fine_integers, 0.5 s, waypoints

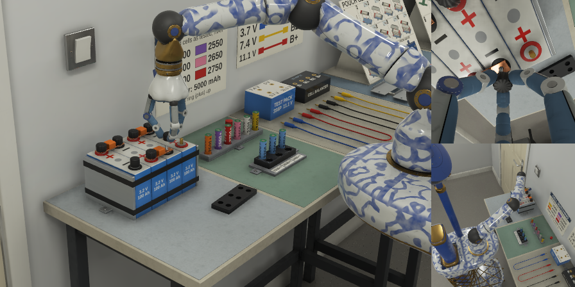R 534 347 163, 0 2 -100, -87 -50 -1, 18, tips 0 -17 146, 14 8 146, -15 9 146. Base. Camera -509 1455 853, 57 -70 -43, -77 -64 2
53353,34677,16311,-27005,15685,202,1814,0,-1700,14614,1406,845,14592,-1540,893,14585,0,0,0

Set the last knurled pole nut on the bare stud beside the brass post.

53459,34694,15953,-26955,15694,175,356,0,-526,14089,6,-55,13692,-38,-2,13785,-1,18,1
